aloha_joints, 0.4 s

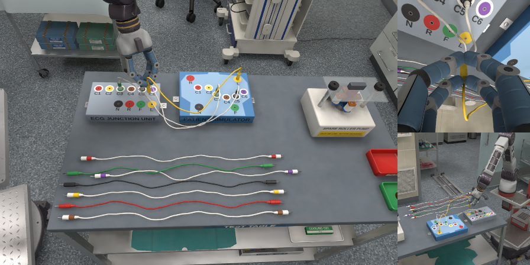R joints -12 25 108 -29 50 20, 807 21 145, 10 -36 -93, 98 20 2, 0, tips 18 -5 147, 18 6 147, -18 9 147, -18 -8 147. Torso joints 417. Base. Camera 705 -570 767, 25 49 -84, 93 -35 8
[-0.217, 0.433, 1.888, -0.506, 0.870, 0.357, 0.00, 0.018, -0.005, 0.147, 0.018, 0.006, 0.147, -0.018, 0.009, 0.147, -0.018, -0.008, 0.147, 0.417, 0.000, 0.000, 0.000]

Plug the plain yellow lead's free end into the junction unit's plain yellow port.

[-0.220, 0.494, 1.868, -0.508, 0.856, 0.373, 0.00, 0.018, 0.005, 0.142, 0.018, -0.008, 0.140, -0.018, -0.007, 0.140, -0.018, 0.008, 0.140, 0.418, 0.000, 0.000, 0.000]
